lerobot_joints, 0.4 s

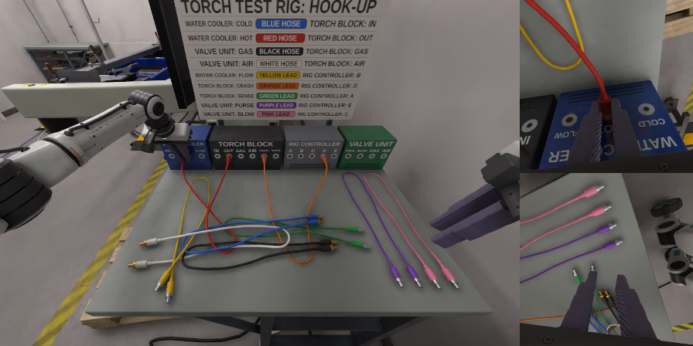R joints 125 88 -105 126 107 -95 -18, 338 -341 182, 11 17 -98, -85 53 0, 27. L joints 82 24 -74 47 67 -70 21, 732 259 79, 42 -1 -91, 3 100 0, 14. Torso joints 372. Base. Head -2 41. Camera 153 -2 490, 76 -2 -65, -3 -100 0
{"right_j1.pos": 125.3, "right_j2.pos": 88.5, "right_j3.pos": -104.8, "right_j4.pos": 125.9, "right_j5.pos": 106.6, "right_j6.pos": -95.0, "right_j7.pos": -17.9, "right_grip.pos": 21, "left_j1.pos": 81.5, "left_j2.pos": 24.4, "left_j3.pos": -74.3, "left_j4.pos": 46.9, "left_j5.pos": 67.4, "left_j6.pos": -70.3, "left_j7.pos": 20.6, "left_grip.pos": 11, "t1.pos": 371.9, "forward.pos": 0.0, "left.pos": 0.0, "turn_left.pos": 0.0, "pan.pos": -1.6, "tilt.pos": 40.7}

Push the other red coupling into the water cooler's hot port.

{"right_j1.pos": 125.3, "right_j2.pos": 88.4, "right_j3.pos": -104.8, "right_j4.pos": 125.9, "right_j5.pos": 106.6, "right_j6.pos": -95.0, "right_j7.pos": -17.9, "right_grip.pos": 21, "left_j1.pos": 81.1, "left_j2.pos": 25.2, "left_j3.pos": -74.3, "left_j4.pos": 48.5, "left_j5.pos": 67.2, "left_j6.pos": -70.0, "left_j7.pos": 21.1, "left_grip.pos": 0, "t1.pos": 371.8, "forward.pos": 0.0, "left.pos": 0.0, "turn_left.pos": 0.0, "pan.pos": -1.5, "tilt.pos": 40.7}
